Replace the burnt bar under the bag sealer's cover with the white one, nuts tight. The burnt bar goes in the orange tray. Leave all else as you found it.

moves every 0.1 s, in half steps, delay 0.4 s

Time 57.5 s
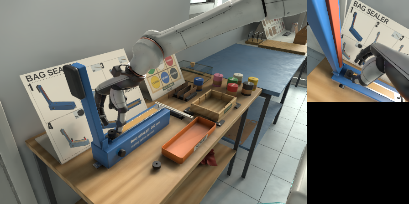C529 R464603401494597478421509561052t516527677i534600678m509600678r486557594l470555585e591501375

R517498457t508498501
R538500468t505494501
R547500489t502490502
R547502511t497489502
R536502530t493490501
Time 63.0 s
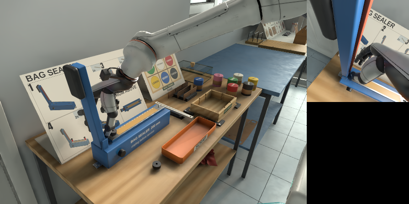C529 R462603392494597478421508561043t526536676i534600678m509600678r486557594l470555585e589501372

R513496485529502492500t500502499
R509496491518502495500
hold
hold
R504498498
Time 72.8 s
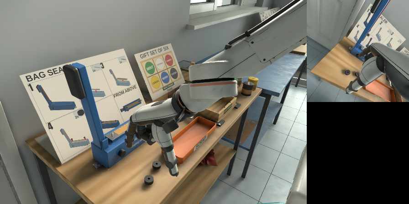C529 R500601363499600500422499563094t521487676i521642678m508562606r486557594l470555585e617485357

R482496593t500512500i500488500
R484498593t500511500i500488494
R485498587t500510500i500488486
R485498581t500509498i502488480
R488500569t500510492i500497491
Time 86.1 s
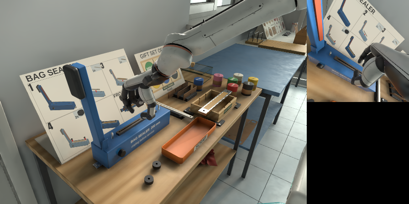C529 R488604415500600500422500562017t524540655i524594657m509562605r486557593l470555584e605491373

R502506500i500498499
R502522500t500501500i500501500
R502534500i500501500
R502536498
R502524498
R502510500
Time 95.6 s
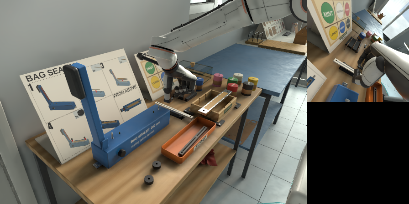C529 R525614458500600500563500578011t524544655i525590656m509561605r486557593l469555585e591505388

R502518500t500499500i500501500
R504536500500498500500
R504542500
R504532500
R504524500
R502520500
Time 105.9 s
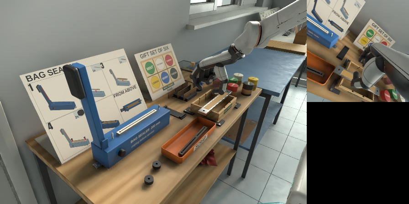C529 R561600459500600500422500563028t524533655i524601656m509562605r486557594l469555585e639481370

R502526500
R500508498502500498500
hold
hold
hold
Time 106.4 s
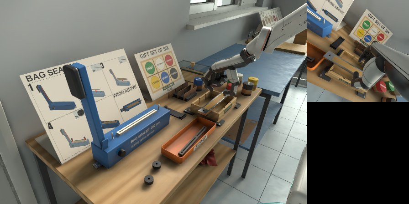C529 R574609468499600499422500563028t524533655i524601656m509562605r486557594l469555585e638482377

hold
R498500498
hold
R498500498
hold
hold
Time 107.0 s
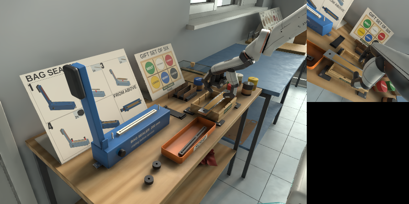C529 R574609468500600500422500563028t524533655i524601656m509562605r486557594l469555585e638482376

hold
R502516498
R502534498
R500542498
R500536500
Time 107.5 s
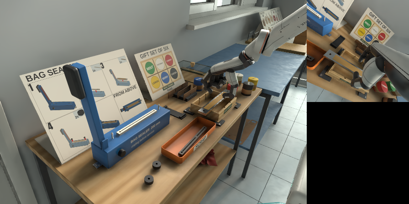C529 R574609467500600500422500563028t524533655i524601656m509562605r486557594l469555585e638482376

R500520500
hold
hold
hold
hold
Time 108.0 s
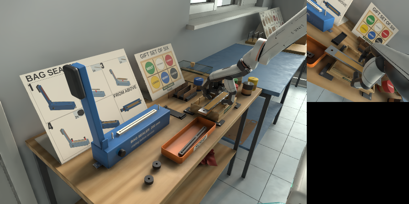C529 R574618467500600500422500563028t524533655i524601656m509562605r486557594l469555585e636484381

Rt501507500i501495500
hold
Ri500495500
Rt499498500i500495500
Rt499497500i500495500
Ri500499500
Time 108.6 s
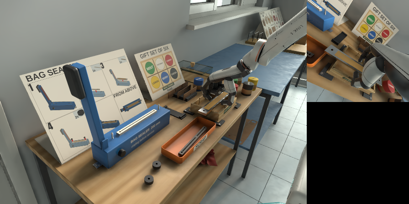C529 R574618467500600500422500563023t524536655i524598656m509562605r486557594l469555585e636484382

Rt500502499i500499499r500500499l501500499
Rt501505498i501497498m500500496r500500496l501501497
Rt501508498i501494498l501501496
Rm500500495r500500496l501501496
R502490498m500500495r500500496l501501496
R502476498r500500496
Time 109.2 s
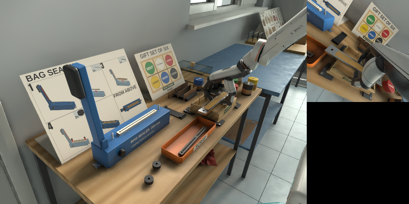C529 R574618467500600500422500563020t523536655i524593656m509562605r486557593l470555585e636484382

R498454498i501494498m500500496r500501496l500501497
R496432498m500500496r500501496l500501497
R477430487
R446450465m500500496r499501496l500501497
R419474449
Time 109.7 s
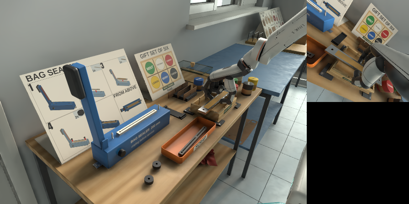C529 R574615467500600500422500563016t524539654i524592656m509562597r486557586l470557578e637483378

R409488444m500501497r499502498l500501497
R407494444
R409498444m500502498r500502499
R407498442
R407496442
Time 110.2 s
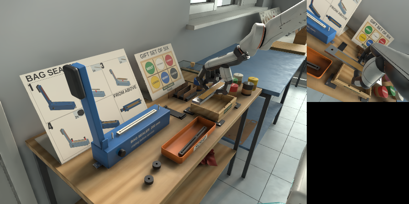C529 R560602459500600501422500563017t524539654i525591656m509562591r486558581l469559574e638481371

R407496442
R407498442
R409500442
R409498442
R409498442
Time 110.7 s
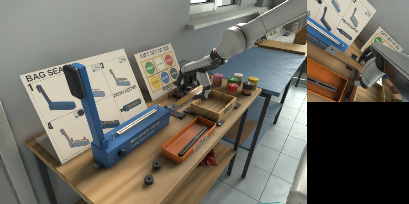C529 R535602443501600501422500563018t524539654i525591656m509564589r486560580l469559572e631483372

R411498445
R411498445
R411496447
R425500453
R448508467
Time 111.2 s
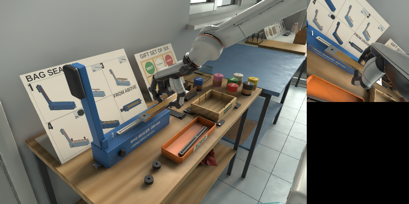C529 R512602429501600501422500563018t524539654i525591656m509564589r486560580l469559572e621485373

R473510482
R490504493
hold
hold
hold
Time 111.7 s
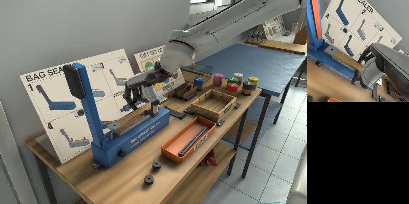C529 R490603415501600501422500563018t524539654i525591656m509564589r486560580l469559572e607490372

hold
hold
R504494502
hold
hold
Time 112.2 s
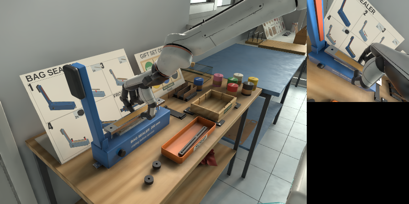C529 R488604414500600500422500563018t524539654i525591656m509564589r486560580l469559572e605491372

R504498500
hold
hold
R502498500500498500500
R502502498
R502504498
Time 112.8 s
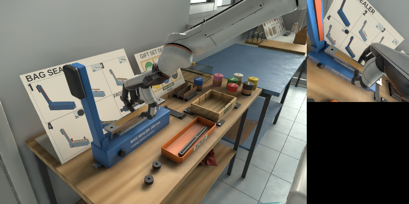C529 R489604415500600500422500562018t524539654i525591656m509564589r486560580l469559572e606491372

R502506500
R502508500
R504510500
R504512500
R502512500
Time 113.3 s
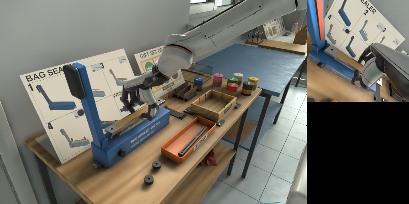C529 R489605414500600500421500562018t524539654i525591656m509564589r486560580l469559572e605491373

hold
hold
hold
R502504500
R502512500
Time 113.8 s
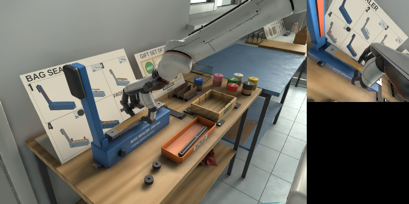C529 R489609415500600500421500562018t524539654i525591656m509564589r486560580l469559572e604492373

R504514500
R504510500
R502504500
hold
hold
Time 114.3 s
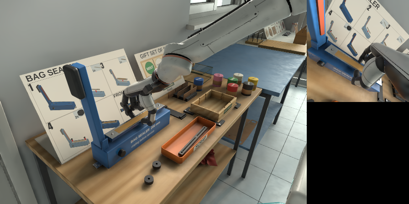C529 R489611415500600500421500562018t524539654i525591656m509564589r486560580l469559572e603493373

R502500500t500503499i500497499
Rt500501500i500500501
Rt500499500i500501500
Rt500499500i500502500
Rt500498500i500503500
Rt500497500i500503500
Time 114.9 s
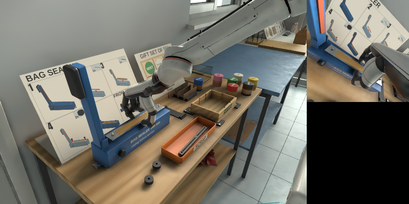C529 R489612415500600500421500562018t524538654i525591656m509564589r486560580l469559572e602493373

Rt500494501i499507501m500498506r500499502l501498505
Ri498508501m500497510r500497509l500498505
Rt499496500i498507501m500497511l501498508
Ri499505501m500500509r500499504l501499506
R504486500m500501506r500500503l500500504
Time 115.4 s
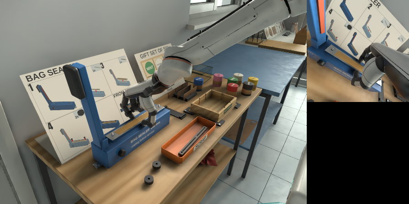C529 R489612415500600500421500562022t524536654i525594655m509564589r486560580l469559572e602493373

R504462500t500502500r500500503l500500502
R502438498t501503500i500499500m500500502l500500502
R502424492i500497500r500500503
R505438482r500500503l501499502
R508464472i500498500
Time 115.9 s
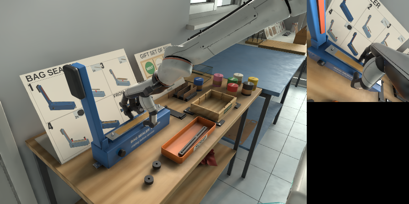C529 R489610415500600500421500562030t523531654i523603656m509562604r486557589l469557582e604492373

R508488474
R505496486
hold
hold
hold
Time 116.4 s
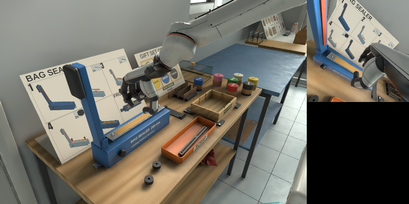C529 R490596411500600501421500562026t524534654i523600657m509562605r486557593l470556584e610489370

Rt500497505i500505507m499500506
Rt500484517i501521519m498503529
Rt502466521i506537520m498532558
Rt500461514i506535511m500576561
Rt499470503i508524501m502573538
Rt497485499i506510499m502551511
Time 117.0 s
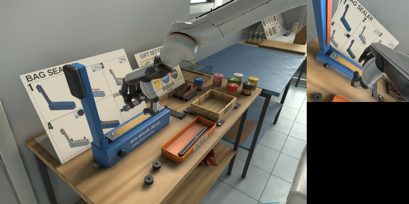C529 R490596409500600501421500562027t524533656i523601659m509561607r486557594l470556584e610488370

Rt498493499i504505499m501521501
hold
hold
hold
R508498470t500503501i500493501m500497500
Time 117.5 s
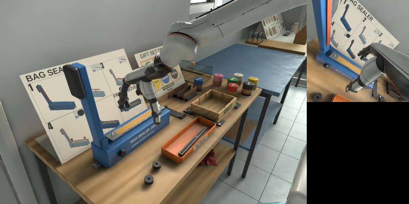C529 R490596409500600500421500562135t523487676i532647677m509640678r486557594l470556584e610488370

R516500441t500509501i500487501m500491499
R521502419t500511501i500486500m500489499
R521502411t500512500i500489500m500488500
R522502405498500500500t500511500i500488500m500487500
R522502405t500512500i500487500m500487500
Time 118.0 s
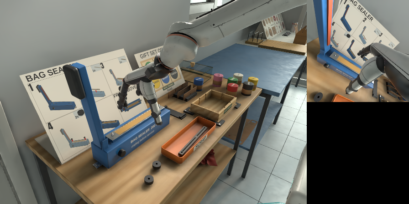C529 R490596407500600500421500562136t522485675i534646677m509648678r486557594l470556584e611488369

R522504407t500513500i500488500m500488500
R522506409t500512500i500488500m500488500
R519516421498500498500t500511500i500488500m500488500
R516526435t500510500i500488500m500488500
R511536455t500510500i500488500m500488500
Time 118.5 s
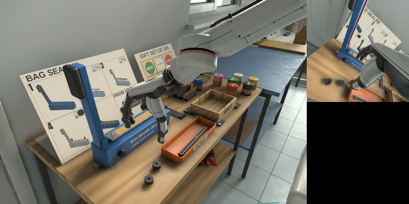C529 R496597383499600501422499562100t522504677i534623678m509628678r486557594l470556584e618485362

R508540472t500510500i500489500m500488500
R503542488498500500500t500510500i500495500m500489500
R502538496t500510500i500497500m500495500
R502530500t500499500m501500500
R502518502t500502499i500496499m500498499r500500499l500500499
